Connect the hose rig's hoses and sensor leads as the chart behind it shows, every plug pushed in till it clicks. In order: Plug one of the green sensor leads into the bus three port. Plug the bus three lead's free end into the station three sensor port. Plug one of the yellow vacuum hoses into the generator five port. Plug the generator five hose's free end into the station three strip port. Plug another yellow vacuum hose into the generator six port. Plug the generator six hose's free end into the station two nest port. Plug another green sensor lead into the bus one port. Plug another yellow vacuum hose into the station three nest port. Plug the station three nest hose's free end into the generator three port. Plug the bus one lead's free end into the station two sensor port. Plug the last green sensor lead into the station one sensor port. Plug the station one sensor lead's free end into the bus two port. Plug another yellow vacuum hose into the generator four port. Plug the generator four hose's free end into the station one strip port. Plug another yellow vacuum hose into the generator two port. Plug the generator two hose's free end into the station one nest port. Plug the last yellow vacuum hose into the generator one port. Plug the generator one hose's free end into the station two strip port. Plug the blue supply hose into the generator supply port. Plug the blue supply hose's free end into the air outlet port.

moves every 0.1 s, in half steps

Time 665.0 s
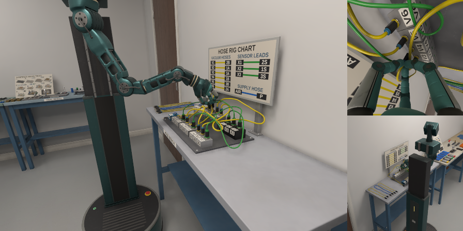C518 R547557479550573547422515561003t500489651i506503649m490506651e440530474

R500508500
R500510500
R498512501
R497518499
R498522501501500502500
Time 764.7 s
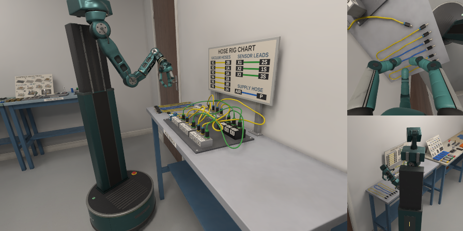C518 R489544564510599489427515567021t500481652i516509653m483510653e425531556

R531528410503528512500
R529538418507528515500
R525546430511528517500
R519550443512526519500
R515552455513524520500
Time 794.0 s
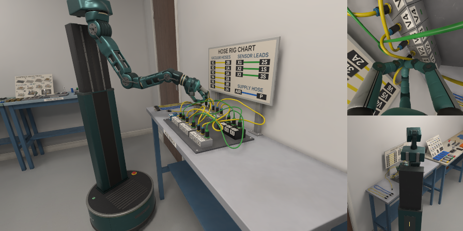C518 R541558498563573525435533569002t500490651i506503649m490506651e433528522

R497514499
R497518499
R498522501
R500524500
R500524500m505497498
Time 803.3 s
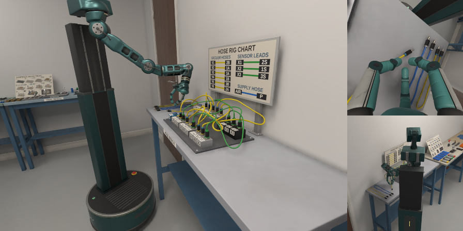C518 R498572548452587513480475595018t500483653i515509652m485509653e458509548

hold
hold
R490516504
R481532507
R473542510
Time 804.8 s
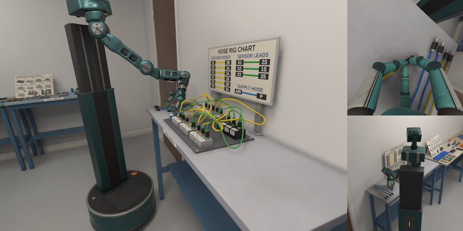C518 R493585550452587513481475595010t500490652i517510653m490506652e456511549

R494520501t500503498i491495496m507496496
R494514501t500504498i490494496m508496496
R497504502i489494496m508495496
R497494502t500503499i491495497m507496497
R497486502
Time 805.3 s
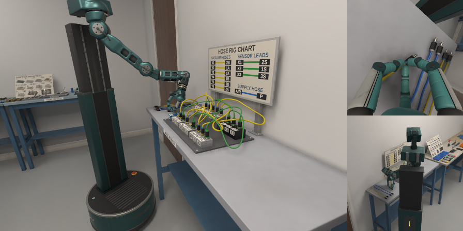C518 R492584550452586513481475595006t500489652i512507651m491505652e454513549

R497476499
R497468499t500504498
R499460498
R500454500
R500462500
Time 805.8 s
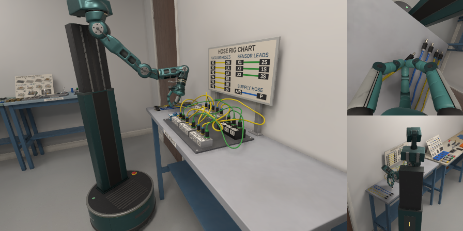C518 R492574550452587513481475595004t500490652i508505649m491505652e451515548

R500482500
hold
hold
R499496498500496493500
R499492498502490485500
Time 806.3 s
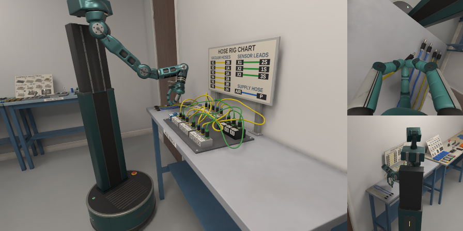C518 R492572550455588512478476595004t500490652i508505649m491505652e450517548

R498488497501486478500
R499484494500484474500
R498476489499482472500
R499470487498482471500
R499464484494482468500
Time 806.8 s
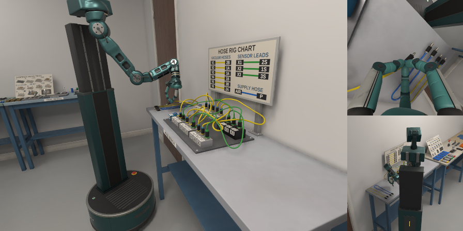C518 R493566548477597506459484590003t500490652i508505649m491505652e438526547

R498458482490484469500
R499448479488492470500
R500442477485500469500
R500438474485506469500
R501434471487510468500
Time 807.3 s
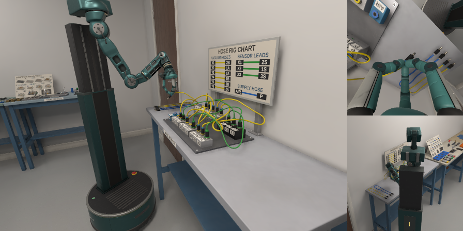C518 R493551541507600494455509589003t500490651i508505649m491505652e428531547

R502432466490514469500
R502434461494518471500
R503440451497522473500
R505450443502524473500
R504462439504522472500
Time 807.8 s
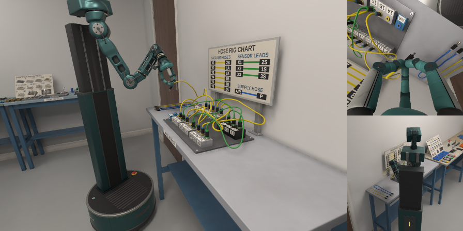C518 R495535528531594487477520595003t500490651i508505649m491505652e427532545

R503474437502518473500
R502486440497510469500
R501494445490504466500
R499498446488502465500
R501498445488502465500
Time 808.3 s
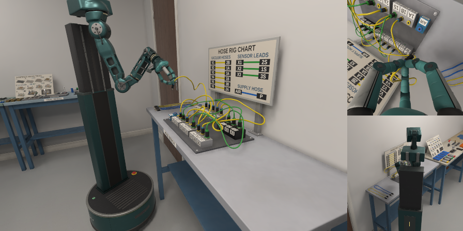C518 R496532512556580480490530595003t500490651i508505649m491505652e416536539

R503500444490502469500
R503500444491502470500
R502500447494502475500
R502500450496502482500
R503498451496502490500
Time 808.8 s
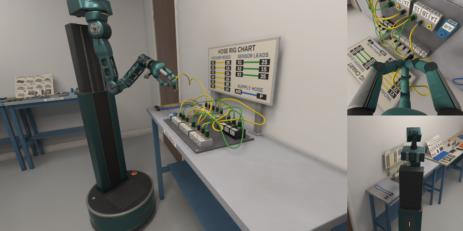C518 R497532498572565475499537593003t500490651i508505649m491505652e402538537

R503498456
R502498473
hold
R500498500499500498500
hold
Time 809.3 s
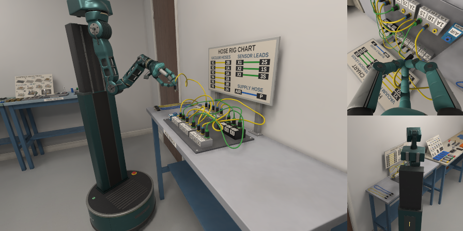C518 R498531493573564474500538593003t500490651i508505649m491505652e403538536

R500500500
hold
hold
hold
hold
hold
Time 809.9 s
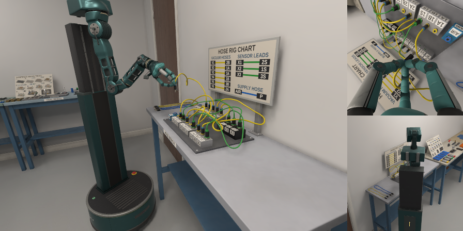C518 R498531493573564474500538593003t500490651i508505649m491505652e403538536

R499512498500494500500
R496524498502486499500
R495528496501482497500
R495524496501484497500
R496524498501484497500
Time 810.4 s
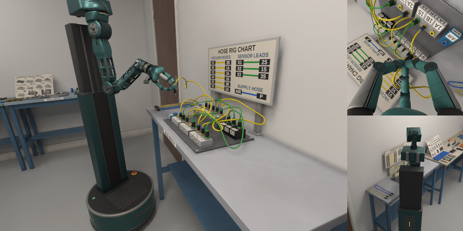C518 R497537493576563484489537592003t500490651i508505649m491505652e397539537

R497526499501484497500
R499540498501488497500
R501554497502492499500
R502568499
R502572499
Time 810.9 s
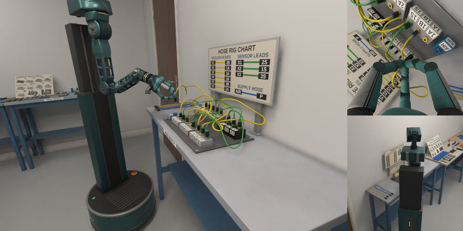C518 R497551492578562491481536591003t500490651i508505649m491505652e391539539

R506564499
R511552498
R512540500
R509528499
R504514500
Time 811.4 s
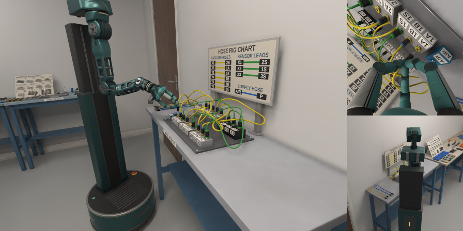C518 R500562492578562491481537591003t500490651i508505649m491505652e391539539

hold
hold
hold
hold
hold
